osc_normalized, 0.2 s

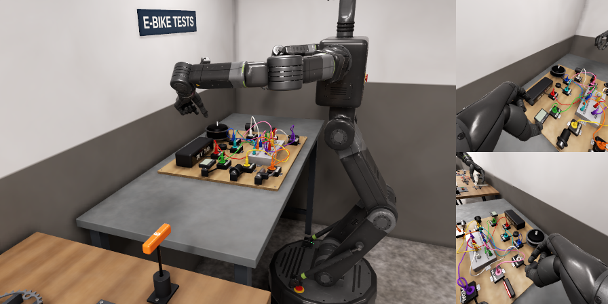R 386 -294 1083, -27 41 -87, 83 56 0, 0, tips 16 36 122, 16 57 123, 6 43 73, -10 40 65, -22 39 58. L 433 402 1113, -29 -50 -82, -87 50 0, 26, tips 15 -18 124, 15 -75 125, 6 -43 75, -10 -40 66, -21 -39 60. Base. Camera -111 1498 1421, 35 -87 -35, -93 -36 -2

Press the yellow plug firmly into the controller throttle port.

[-0.122, 0.295, -0.088, -0.056, -0.025, 0.038, 0.84, -0.006, -0.051, 0.022, -0.011, 0.046, 0.016, -0.002, -0.002, 0.011, 0.000, 0.001, 0.012, 0.004, 0.002, 0.006, 0.000, 0.000, 0.000, 0.000, 0.000, 0.000, 0.46, 0.000, 0.000, 0.000, 0.000, 0.000, 0.000, 0.000, 0.000, 0.000, 0.000, 0.000, 0.000, 0.000, 0.000, 0.000, 0.000, 0.000, 0.000]
